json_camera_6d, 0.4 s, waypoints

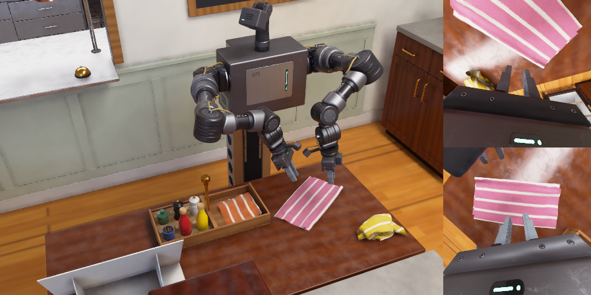R 287 113 1812, 49 80 34, -32 53 -78, 24. L 428 121 1790, 19 83 53, 32 -56 77, 24. Base. Camera 1272, -4 -82 -57
{"right": {"position": [0.287, 0.113, 1.812], "rotation": [0.809, -0.277, -0.518, -0.319, 0.533, -0.784], "gripper": 0.024}, "left": {"position": [0.428, 0.121, 1.790], "rotation": [-0.930, -0.025, 0.368, 0.318, -0.560, 0.765], "gripper": 0.024}, "base": [0.000, 0.000, 0.000]}

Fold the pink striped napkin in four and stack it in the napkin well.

{"right": {"position": [0.284, 0.083, 1.845], "rotation": [0.633, -0.207, -0.746, -0.600, 0.478, -0.642], "gripper": 0.024}, "left": {"position": [0.407, 0.133, 1.766], "rotation": [-0.787, -0.198, 0.584, 0.597, -0.480, 0.642], "gripper": 0.024}, "base": [0.000, 0.000, 0.000]}
